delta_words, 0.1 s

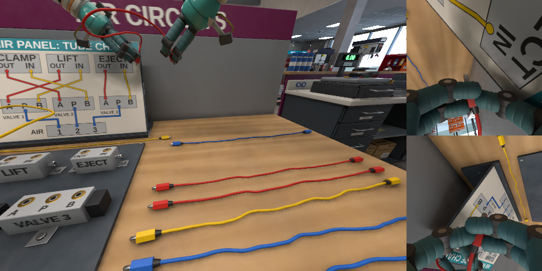R -76 -31 390, -63 67 41, -26 32 -91, 0, tips 0 -8 130, 12 0 128, -12 14 131. L -209 -35 496, 60 70 39, -26 -28 92, 0, tips 0 9 131, 12 -2 127, -12 -12 132. Base. Head 0 26. Camera 1061, 0 43 90, 100 0 0

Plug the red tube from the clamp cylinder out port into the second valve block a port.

R down 2 away 3 tipaway 0t500511493i500495496m500485491 L left 5 down 2 away 6 tipnear 1t500487489i500504497m500516491
